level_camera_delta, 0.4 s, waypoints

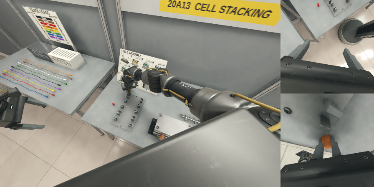R -106 732 574, -10 94 32, -95 0 -31, 21. L -445 428 190, 32 92 22, 36 9 -93, 100. Base. Camera 1600, 0 81 59, 100 0 0

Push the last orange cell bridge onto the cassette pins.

R501474494500500502479 L500500500 B500500500
